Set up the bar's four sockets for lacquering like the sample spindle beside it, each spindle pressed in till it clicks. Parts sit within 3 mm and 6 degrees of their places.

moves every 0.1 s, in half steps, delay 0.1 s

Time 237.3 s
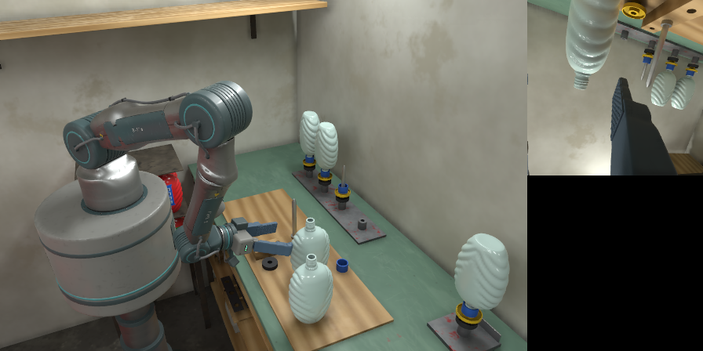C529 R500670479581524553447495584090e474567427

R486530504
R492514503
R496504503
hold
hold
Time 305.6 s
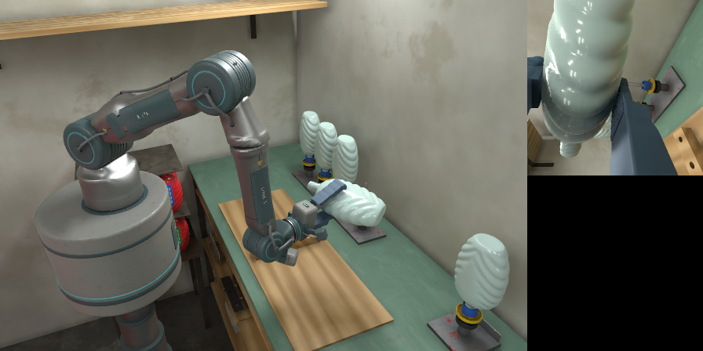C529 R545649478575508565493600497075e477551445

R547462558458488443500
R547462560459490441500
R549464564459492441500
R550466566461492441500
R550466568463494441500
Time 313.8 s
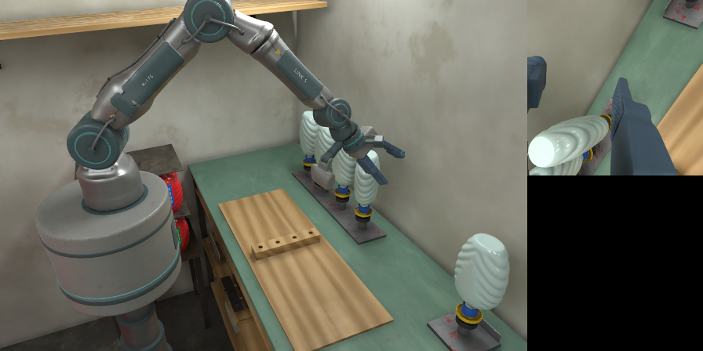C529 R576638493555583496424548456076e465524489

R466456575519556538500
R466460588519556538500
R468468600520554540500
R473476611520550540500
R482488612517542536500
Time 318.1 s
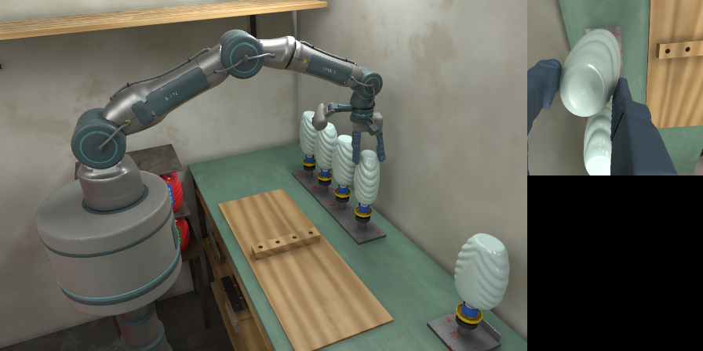C529 R568647531500600500400500496062e481551506

R499496490500468498500
R499496490500470498500
R499496490500470498500
R499496492500476498500
R499496494500482498500
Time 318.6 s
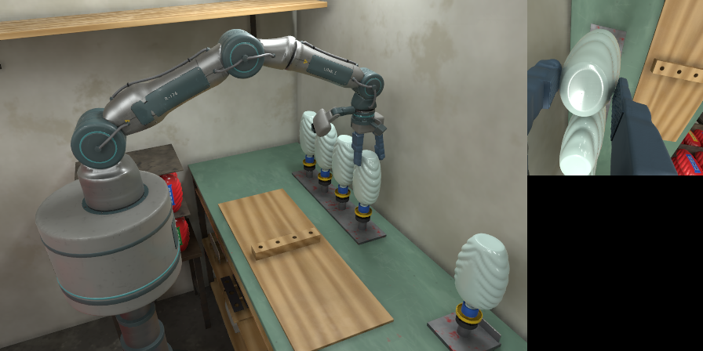C529 R568647529500600501405500470062e481551504

hold
hold
R498496500
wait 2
R498496500500498498500
R498496500500498498514
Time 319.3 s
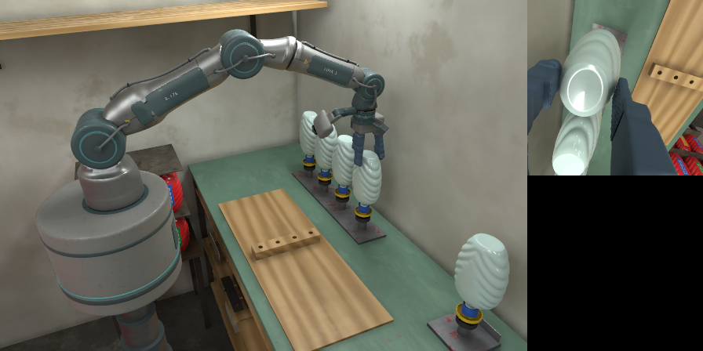C529 R569647528500600500406500466062e481551504

hold
hold
hold
hold
hold
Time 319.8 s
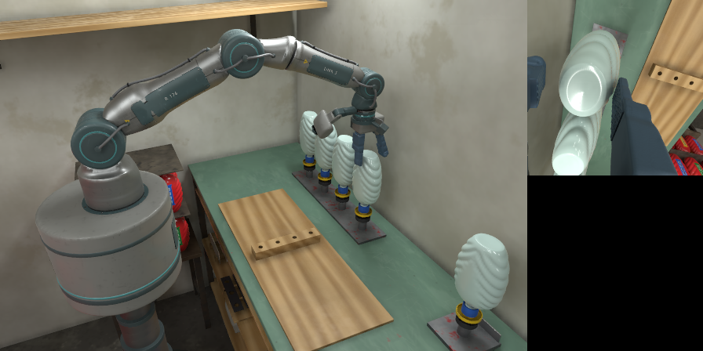C529 R569647528500600500406500465076e481551504

R496496499
R492494497
R492486497
R494476499
R494460499
R496440499
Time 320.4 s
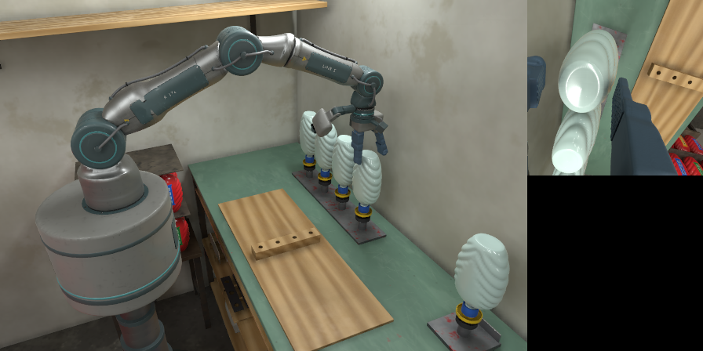C529 R568644528500600500406500465076e479548504

R496424501
R496420501
R496420501
R498420500
R496426501
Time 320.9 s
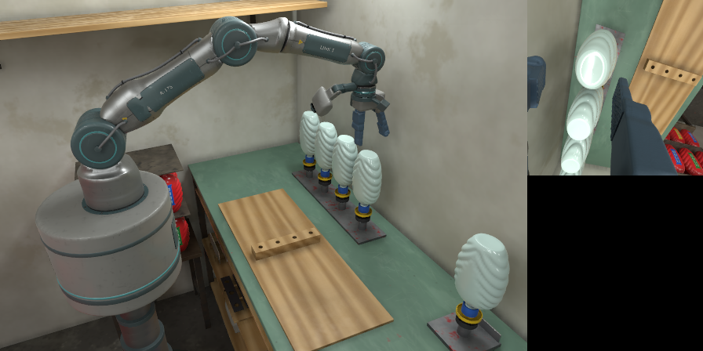C529 R568625528500600500406501466076e476542503

R496440499
R496460499
R498482498
R498494500
hold
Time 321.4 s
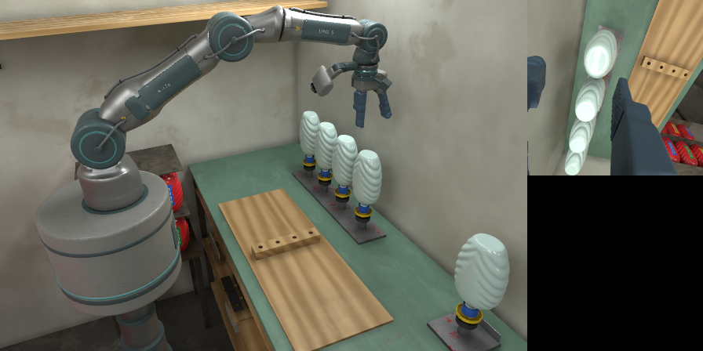C529 R568614528500600500406500466076e475541503

hold
hold
hold
R494498501
hold
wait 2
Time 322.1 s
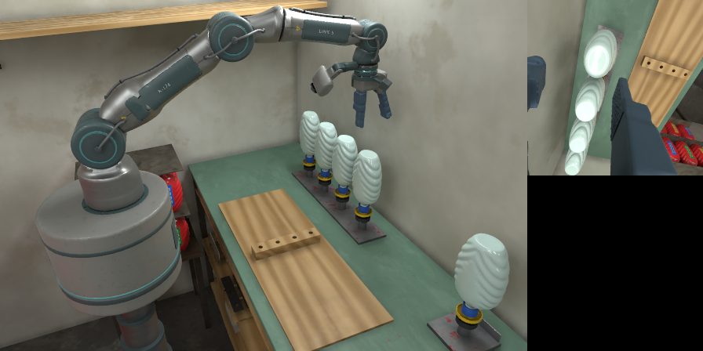C529 R568614528500600500406500466076e475540503

hold
hold
hold
hold
hold
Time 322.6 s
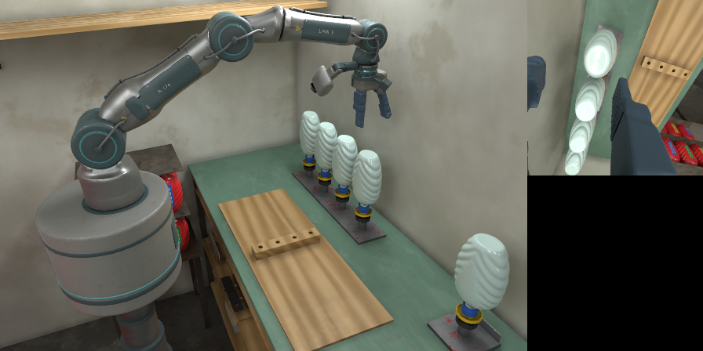C529 R568614528500600500406500466076e475540503

hold
hold
hold
hold
hold
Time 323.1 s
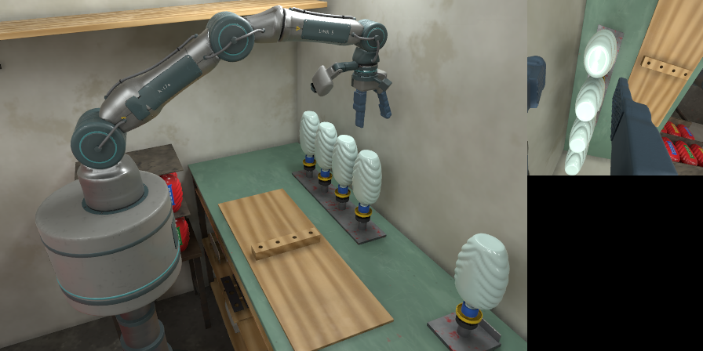C529 R568614528500600500406500466076e475540503

done
